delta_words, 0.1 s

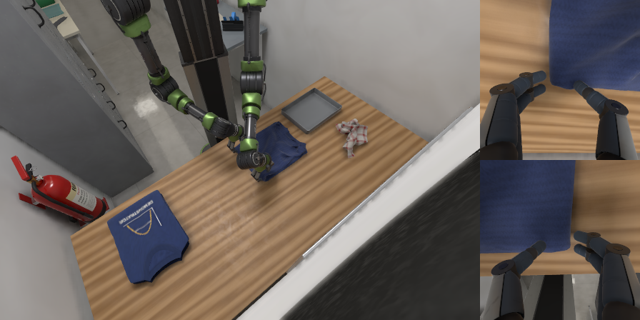R -87 985 691, 4 100 3, -81 5 -59, 43, tips 0 -31 145, 12 29 146, -12 29 147. L 34 985 517, 4 100 3, 78 -5 62, 42, tips 0 30 146, 12 -29 146, -12 -30 146. Base. Camera 1049, -7 85 52, 100 8 0

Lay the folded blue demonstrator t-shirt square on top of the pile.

R down 4 away 1 open 1t500500500i500500500m500500500 L down 5 away 1 tipaway 0 open 1t500500500i500500500m500500500 B500500500
